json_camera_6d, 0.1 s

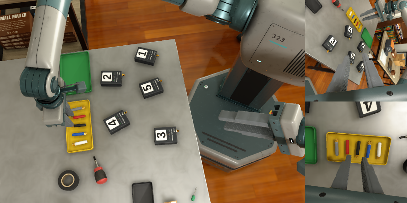R -267 56 909, 0 39 92, 9 92 -39, 24. L 181 47 687, -74 -9 67, -47 -64 -61, 30. Camera 1750, 0 -39 -92
{"right": {"position": [-0.267, 0.056, 0.909], "rotation": [0.996, -0.085, 0.032, 0.091, 0.918, -0.386], "gripper": 0.024}, "left": {"position": [0.181, 0.047, 0.687], "rotation": [-0.482, 0.764, -0.429, -0.470, -0.639, -0.609], "gripper": 0.030}}

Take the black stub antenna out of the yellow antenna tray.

{"right": {"position": [-0.268, 0.066, 0.931], "rotation": [0.993, -0.108, 0.048, 0.118, 0.916, -0.383], "gripper": 0.024}, "left": {"position": [0.182, 0.032, 0.688], "rotation": [-0.364, 0.891, -0.272, -0.509, -0.435, -0.743], "gripper": 0.030}}
